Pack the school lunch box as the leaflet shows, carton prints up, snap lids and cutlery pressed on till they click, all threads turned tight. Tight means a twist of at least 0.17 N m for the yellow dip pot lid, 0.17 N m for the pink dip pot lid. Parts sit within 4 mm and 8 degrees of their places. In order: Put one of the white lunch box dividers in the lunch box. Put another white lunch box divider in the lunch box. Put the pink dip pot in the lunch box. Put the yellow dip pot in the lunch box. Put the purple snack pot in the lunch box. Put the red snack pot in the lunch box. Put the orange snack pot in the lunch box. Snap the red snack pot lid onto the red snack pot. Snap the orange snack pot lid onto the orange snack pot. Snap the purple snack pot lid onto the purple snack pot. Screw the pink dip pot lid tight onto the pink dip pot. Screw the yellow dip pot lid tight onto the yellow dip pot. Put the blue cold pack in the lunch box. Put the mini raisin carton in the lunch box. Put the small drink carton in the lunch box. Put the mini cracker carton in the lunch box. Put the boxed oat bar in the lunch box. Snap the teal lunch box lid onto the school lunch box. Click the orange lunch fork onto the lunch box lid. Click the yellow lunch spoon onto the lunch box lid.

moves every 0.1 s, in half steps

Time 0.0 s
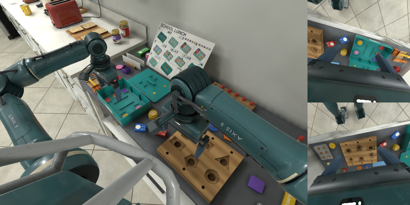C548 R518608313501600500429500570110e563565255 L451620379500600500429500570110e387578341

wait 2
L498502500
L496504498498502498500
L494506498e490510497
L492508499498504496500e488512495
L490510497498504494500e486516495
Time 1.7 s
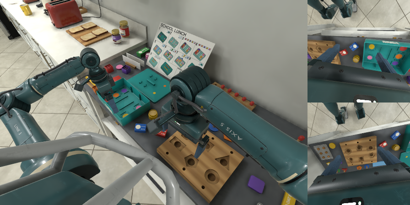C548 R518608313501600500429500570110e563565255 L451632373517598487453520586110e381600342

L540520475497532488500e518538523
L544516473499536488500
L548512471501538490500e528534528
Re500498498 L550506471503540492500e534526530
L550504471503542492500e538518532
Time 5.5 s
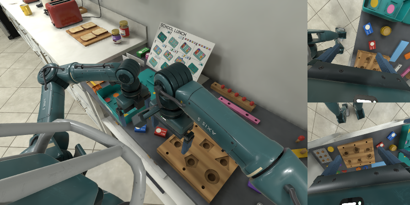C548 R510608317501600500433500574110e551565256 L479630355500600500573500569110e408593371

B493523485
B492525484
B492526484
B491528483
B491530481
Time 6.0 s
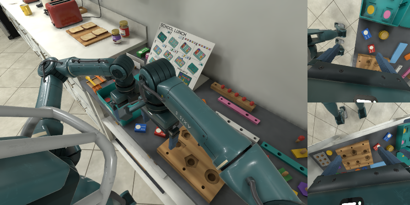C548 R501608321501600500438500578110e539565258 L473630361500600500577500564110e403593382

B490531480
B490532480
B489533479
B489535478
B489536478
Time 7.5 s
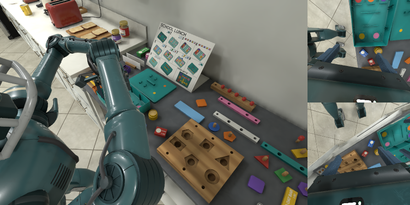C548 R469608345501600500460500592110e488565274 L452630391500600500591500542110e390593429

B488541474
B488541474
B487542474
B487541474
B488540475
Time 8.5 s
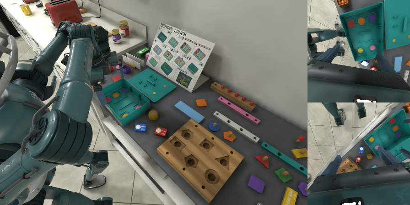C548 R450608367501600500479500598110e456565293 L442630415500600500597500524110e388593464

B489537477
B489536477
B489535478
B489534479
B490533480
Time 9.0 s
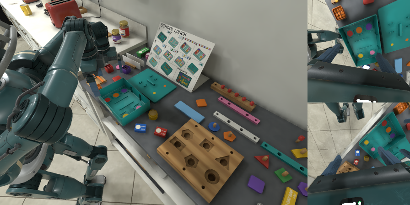C548 R443608378501600500487500599110e442565304 L439630426500600500599500515110e389593480

B491531480
B491530481
B491529482
B491527483
B492525484
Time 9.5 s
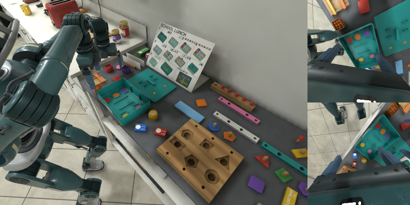C548 R437608387501600499494501600110e432565314 L437630436500600500600500508110e392593493

B492524485
B493522486
B493521487
B494519488
B495518489
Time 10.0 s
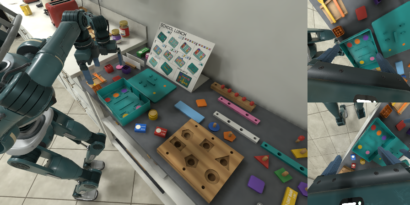C548 R434608394501600500499500600110e425565321 L437630443500600500600500504110e394593502

B495516490
B496513491
B496511493
B497510494
B497508495
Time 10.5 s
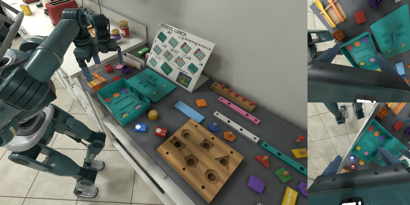C548 R433608398501600500502500600110e421565326 L436630447500600500600500500110e395593508

B498506496
B499504498
hold
hold
hold
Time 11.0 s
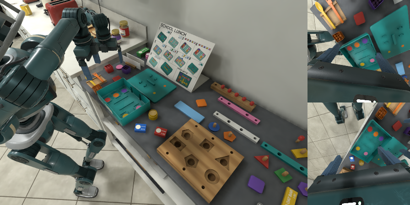C548 R432608400501600499503501600110e420565327 L436630449500600500600500499110e396593509

hold
hold
R500504496 L500502504500498500460
R502520476500502500500 L508512524500490500460
R507540451500504500500 L513524547500480500460
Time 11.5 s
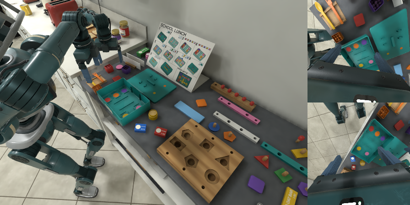C548 R432610398501600499503501600110e421565325 L437631450500600500600500502100e395594510

R511562425500508500500 L521536573500470500460
R512574409500508500500 L526544588500464500460
R513582401500508500500e496540402 L528550596500460500460
R513582401500508502500e488540405 L529552598502460500460
R513582401500510502500 L529552600502458500460
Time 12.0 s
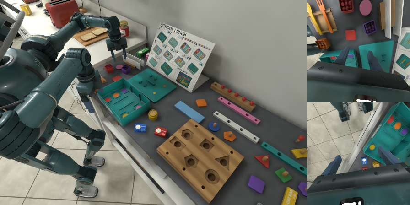C548 R436631372500600500511500599110e421575301 L444644476500600500592500538050e383602516

R514580403500510500500 L529550600502458500465
R512578405500508500500 L529550600500458500500
R510570415500508500500 L529548598500460500500
R508554435500506500500 L526546592502462500500
R505536456498504500500 L524542583502466498500
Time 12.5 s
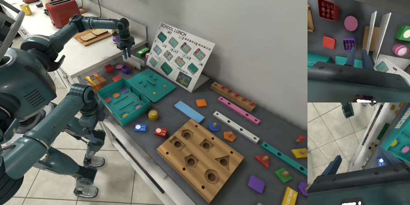C548 R439650350500600501518499598110e414588280 L451657503499600500572501570020e378606518

R505516480 L518532563502474498500
R502504494 L513520541502484500500
L507508518500492500500
R500500500 L502502504
hold
hold
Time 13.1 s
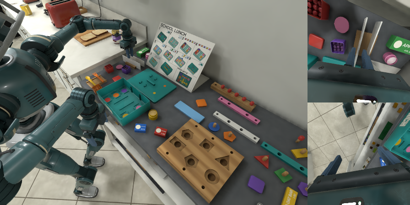C548 R439651348500600500519500598110e413589279 L453661510500600500564501577020e379606518

hold
hold
L502526500e502498498
L504550500e506502498
L504552500e506504498
L502538500e504506500
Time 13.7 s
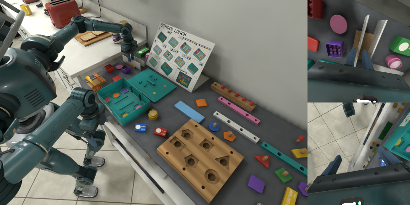C548 R439651348500600500519500598110e413589279 L454669510500600500564501577020e380607517

L500518500
hold
hold
L500500500500500500480
hold
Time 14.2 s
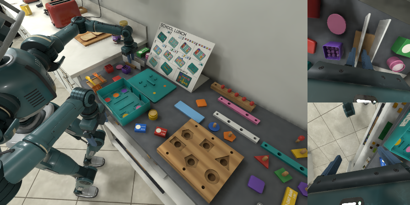C548 R439651348500600500519500598110e413589279 L454671510500600500564501577014e380607517

hold
hold
hold
hold
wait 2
L500474500
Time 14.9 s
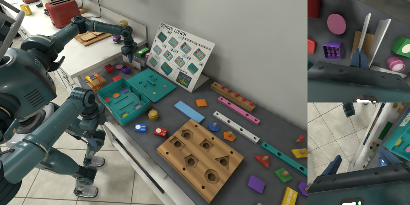C548 R439651348500600500519500598110e413589279 L454671510499600500564501577003e380607517

L500448500
L500430500
L500424496500502500500
L496434470500512500500
L492454438500526500500
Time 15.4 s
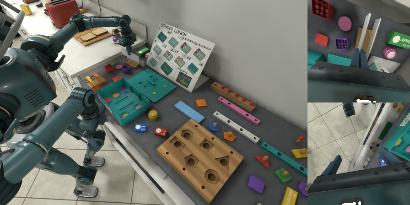C548 R439651348500600500519500598110e413589279 L454654508500600499567500575003e380605517

L490478408500548500500
L489494393500566500500e520490493
L486502385500572502500e527486490
L486504383498572500500
L484506383498572500500
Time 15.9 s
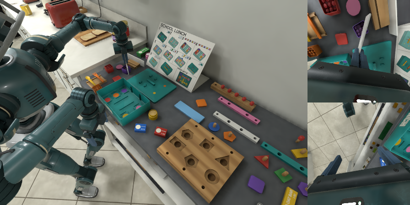C548 R439651348500600500519500598110e413589279 L451652479500600500596500527003e385603515

L484506383498570500500
L486504383498568502500
L486504383500568502500e564482466
L486504385500570500500
L486504387498570500500
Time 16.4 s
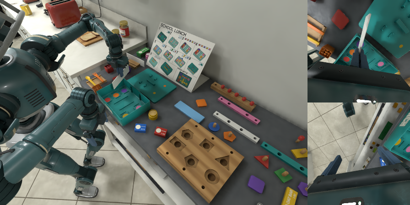C548 R439651348500600500519500598110e413589279 L447653445500600501590500456003e402599507

L485504393498564500500
L488504405498556500500
L491502430498542500500
L495502454498526500500e526494472
L499500478500512500500e513492485
